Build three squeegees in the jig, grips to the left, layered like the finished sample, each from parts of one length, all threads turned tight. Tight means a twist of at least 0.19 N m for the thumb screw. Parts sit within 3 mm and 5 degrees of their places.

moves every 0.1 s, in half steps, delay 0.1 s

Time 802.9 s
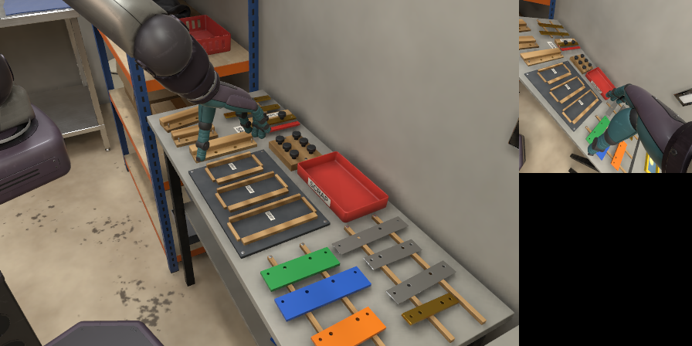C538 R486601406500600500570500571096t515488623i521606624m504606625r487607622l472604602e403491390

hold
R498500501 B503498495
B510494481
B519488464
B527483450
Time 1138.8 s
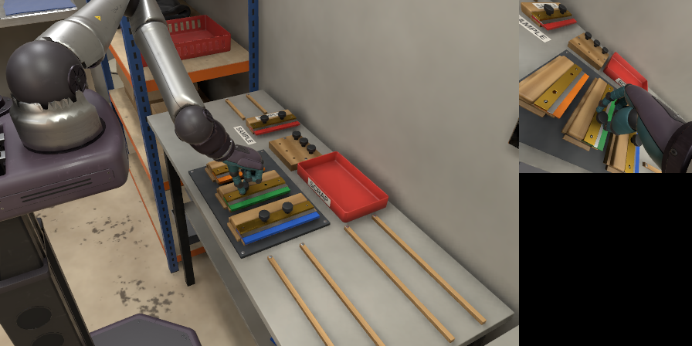C538 R491660449500600500589500545001t501535624i529557625m506545569r490541562l478541556e430563496

Rt512507499i495492497
Rt512508498i494492496
Rt512509497i493492496
Rt513510497i493491496
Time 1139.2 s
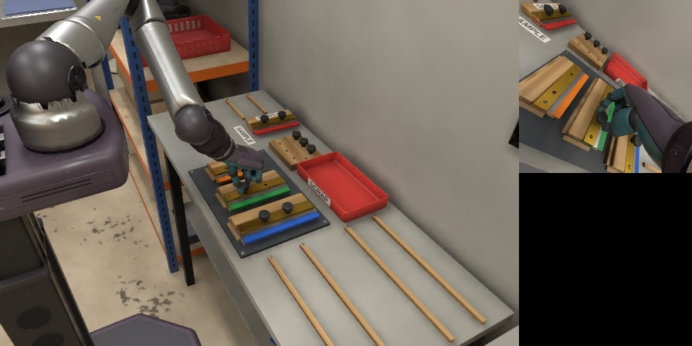C538 R491660449500600500589500545005t504532625i525560625m506545569r490541562l478541556e430563496

Rt513511496i494490496
Rt512513496i496489496
Rt510514496
Rt505500500i498501500
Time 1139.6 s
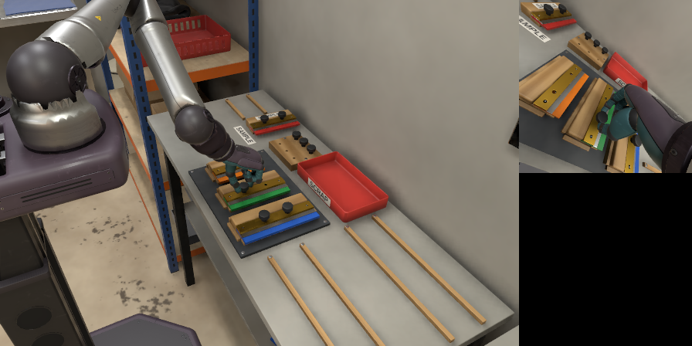C538 R491660448500600500589500545010t513528625i517563625m506545569r490541562l478541556e430563496

Rt503497500i498504500
Rt503496500i499505500
R499500498t499497500i502504500
Rt491500500i508501500
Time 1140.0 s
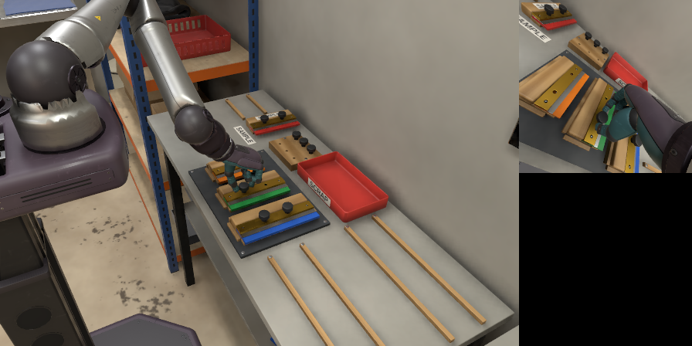C538 R491660449500600500589500545016t516525625i515567625m506545569r490541562l478541556e430563496

Rt485504500i513496500
Rt484508500i514493500
Rt491509499i508492499
Rt501511499i500491499
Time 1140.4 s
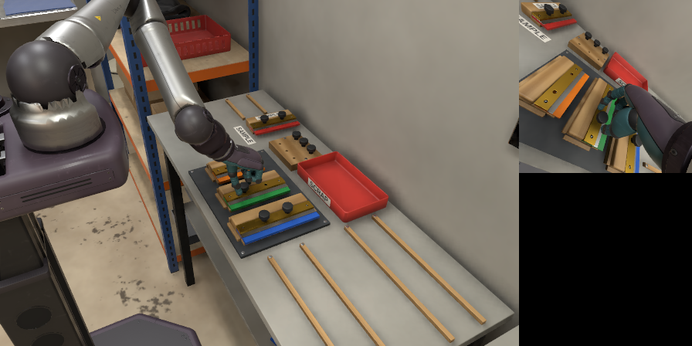C538 R491660449500600500589500545010t500529625i530563626m506545569r490541562l478541556e430563496

Rt509513498i494488497
Rt510512499i493488497
Rt511507499i495491497
Rt511506499i495492497
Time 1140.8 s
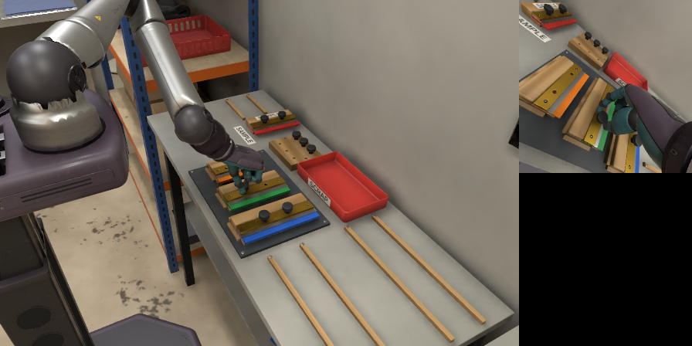C538 R491660449500600500589500545000t501536624i528558625m506545569r490541562l478541556e430563496

Rt512506498i494492496
Rt512507498
Rt513509497i494491496
Rt513510497i494490496
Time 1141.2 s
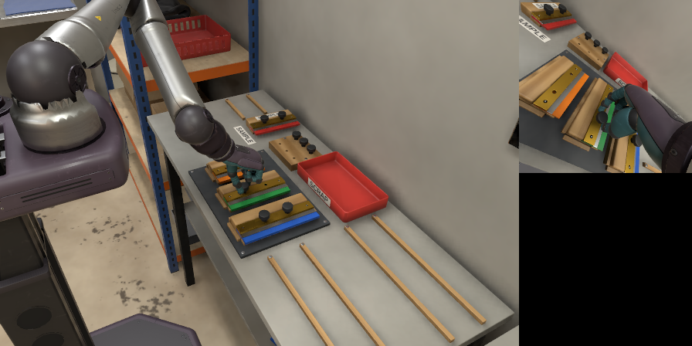C538 R491660448500600500589500545006t505532624i524561625m506545569r490541562l478541556e430563496

Rt513511497i494490496
hold
Rt510514496
Rt504499499i498502500
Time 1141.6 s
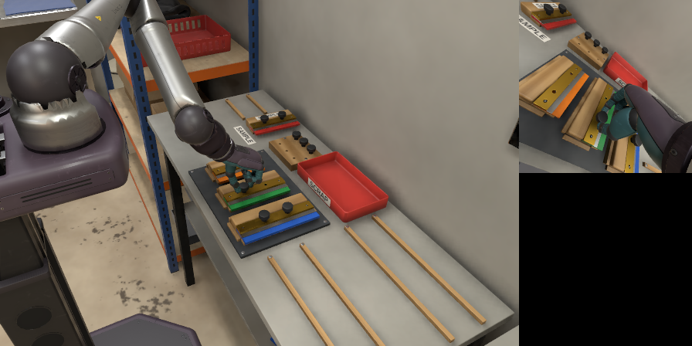C538 R491660448500600500589500545010t513529625i516563625m506545569r490541562l478541556e430563496

Rt503496499i498505500
Rt501496500i500505500
Rt494498500i505503500
Rt487502500i512498500
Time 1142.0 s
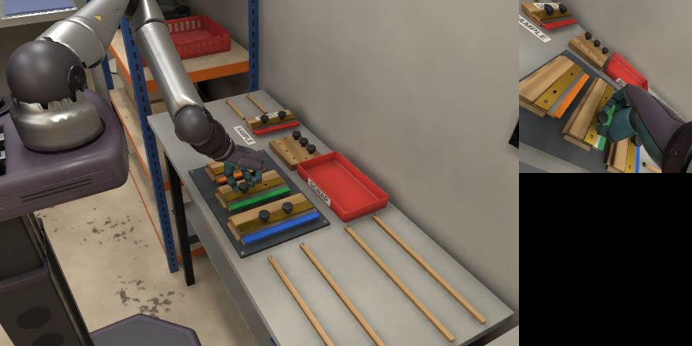C538 R491660449500600500589500545016t516525624i515568625m506545569r490541562l478541556e430563496

Rt484506500i515494500
Rt488508500i511492500
Rt497510500i503491499
Rt506512499i496489497
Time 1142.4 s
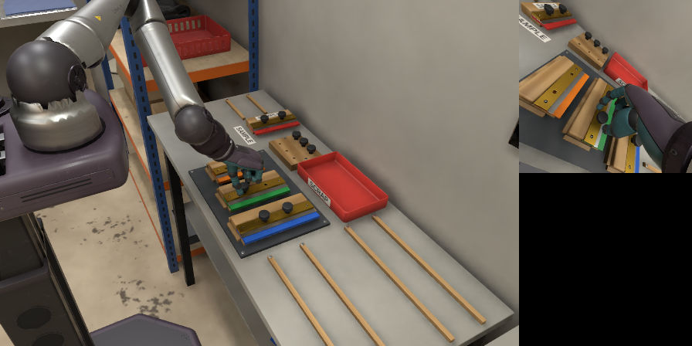C538 R491660449500600500589500545008t499530625i531562626m506545569r490541562l478541556e430563496

Rt510513498i493487496
Rt511508500i494491498
Rt511507499
Rt511507499i494492497
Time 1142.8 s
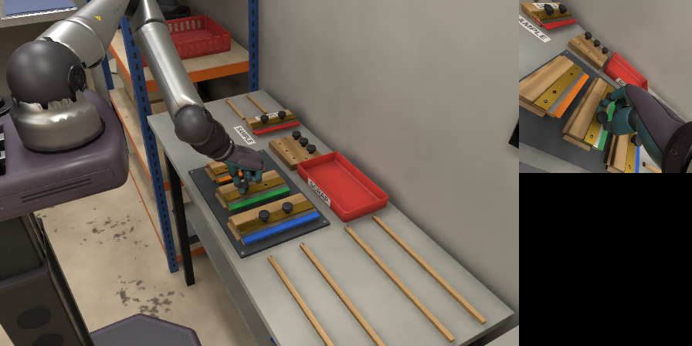C538 R491660449500600500589500545002t502534625i528558625m506545569r490541562l478541556e430563496

Rt512508498i494492496
Rt512509497i493492495
Rt513510497i494491496
Rt512512496i494490496
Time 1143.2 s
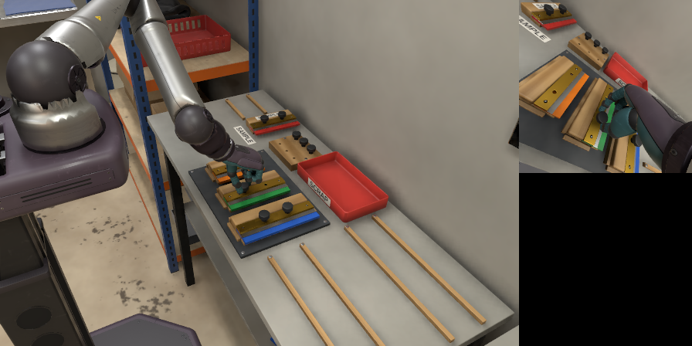C538 R491660449500600500589500545008t507530625i522562625m506545569r490541562l478541556e430563496

Rt511513496
Rt510514496
Rt504500499i498502500
Rt503497499i499505500
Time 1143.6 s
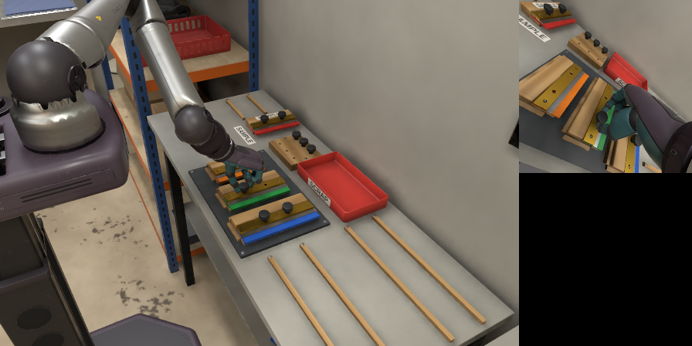C538 R491660448500600500589500545011t515528625i516563625m506545569r490541562l478541556e430563496

Rt502496499i499505500
Rt498497500i503503500
Rt490500500i509500500
Rt484505500i514495500
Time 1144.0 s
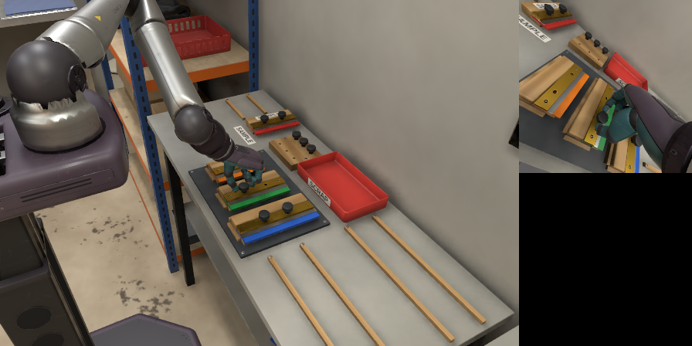C538 R491660449500600500589500545017t515524624i517568625m506545569r490541562l478541556e430563496

Rt485508500i514493500
Rt493509500i507492499
Rt502511500i498490498
Rt509513499i493487497
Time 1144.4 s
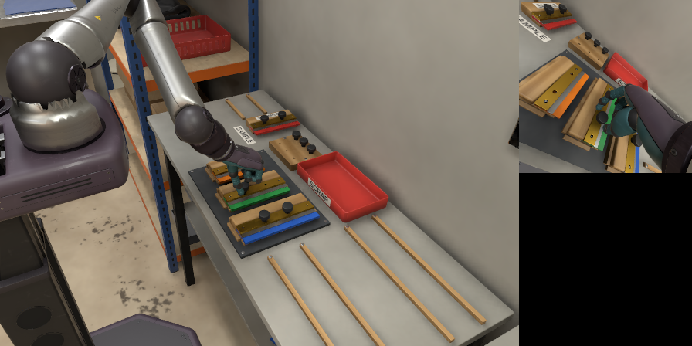C538 R491660449500600500589500545005t499532624i531560625m506545569r490541562l478541556e430563496

Rt512508500
Ri495492498
Rt511507499i495492497
Rt511508498i494492496
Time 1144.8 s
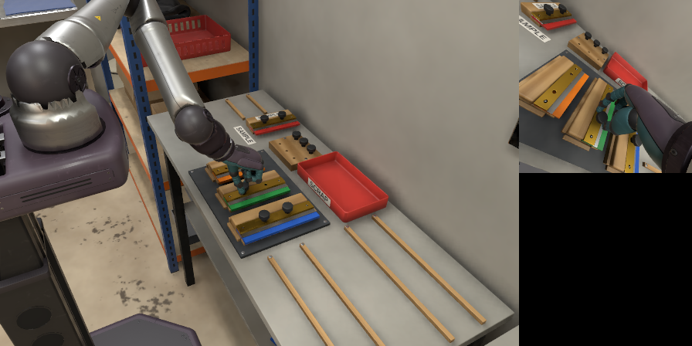C538 R491660448500600500589500545003t503534625i528558625m506545569r490541562l478541556e430563496

Rt512509497i493492496
Rt513509497i493492496
Rt513511496i493491496
Rt512512496
